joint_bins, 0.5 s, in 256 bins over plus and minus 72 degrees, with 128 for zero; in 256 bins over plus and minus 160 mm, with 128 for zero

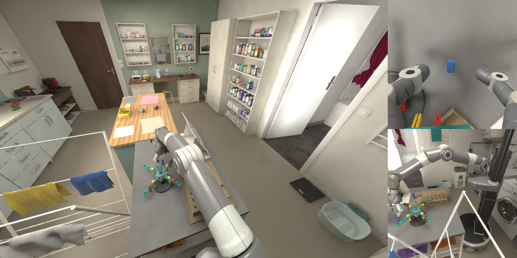R joints -40 65 -3 50 -7 58 38, 684 522 967, 16 22 -96, 94 -34 8, 69, tips 0 -46 176, 30 124 158, 0 46 178, -30 118 163. Torso joints 852. Base. Camera 27 170 1738, 80 12 -58, 14 -99 0

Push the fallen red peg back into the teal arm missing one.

135 115 138 144 125 120 95 235 128 108 128 128 128 128 128 148 128 128 130 127 128 128 128 128
